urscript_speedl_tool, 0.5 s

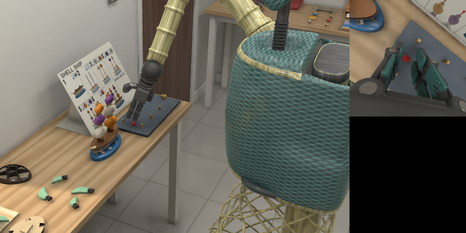R -159 1060 1832, -36 93 2, 8 1 100, 27. Base. Camera 1134, 1 50 86, 100 -2 0

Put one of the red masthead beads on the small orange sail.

speedl(in_tool([0.000, 0.004, 0.065, 0.00, 0.00, 0.00]), a=5)
rq_move(194)
set_base([0.000, 0.000, 0.000])
